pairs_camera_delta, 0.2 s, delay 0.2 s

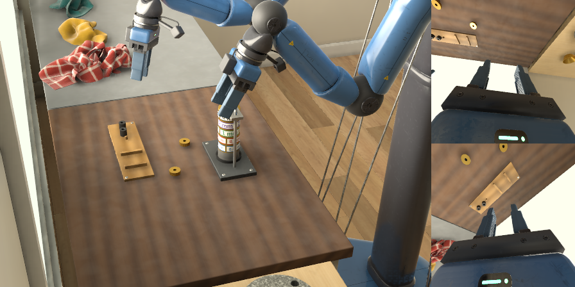R -195 -181 1694, -18 91 38, -21 34 -92, 34. L 14 -86 1481, -45 80 40, 23 54 -81, 54. Base. Camera 1028, 0 -83 -55

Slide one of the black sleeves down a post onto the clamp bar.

R: position x=+1 y=+0 z=+0 | L: position x=+1 y=+0 z=+0 | base forward=+16 left=+0 turn_left=+0.0
